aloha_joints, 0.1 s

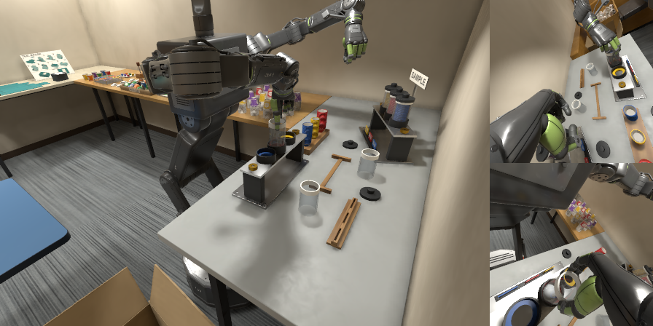R joints 102 28 -101 118 119 -51 -40, 293 22 234, 1 -1 -100, -48 88 -2, 52, tips 15 10 125, 24 77 125, 7 77 125, -10 42 56, -22 42 51. L joints 133 82 -112 98 125 -82 -43, 401 373 366, 1 -1 -100, -46 89 -1, 9, tips 17 -30 106, 18 -64 108, 6 -43 74, -10 -40 66, -21 -39 60. Torso joints 464. Base. Camera 683 -686 573, -52 68 -53, 81 58 -6
[2.314, 1.424, -1.948, 1.702, 2.181, -1.436, -0.758, 0.09, 0.017, -0.030, 0.106, 0.018, -0.064, 0.108, 0.006, -0.043, 0.074, -0.010, -0.040, 0.066, -0.021, -0.039, 0.060, 1.772, 0.489, -1.756, 2.056, 2.080, -0.886, -0.700, 0.54, 0.015, 0.010, 0.125, 0.024, 0.077, 0.125, 0.007, 0.077, 0.125, -0.010, 0.042, 0.056, -0.022, 0.042, 0.051, 0.464, 0.000, 0.000, 0.000]

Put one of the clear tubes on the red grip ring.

[2.314, 1.424, -1.948, 1.702, 2.181, -1.436, -0.757, 0.09, 0.017, -0.029, 0.106, 0.018, -0.065, 0.107, 0.006, -0.043, 0.074, -0.010, -0.040, 0.065, -0.021, -0.039, 0.060, 1.773, 0.489, -1.756, 2.056, 2.080, -0.886, -0.699, 0.58, 0.015, 0.007, 0.124, 0.024, 0.080, 0.125, 0.007, 0.080, 0.125, -0.010, 0.042, 0.057, -0.022, 0.042, 0.051, 0.464, 0.000, 0.000, 0.000]
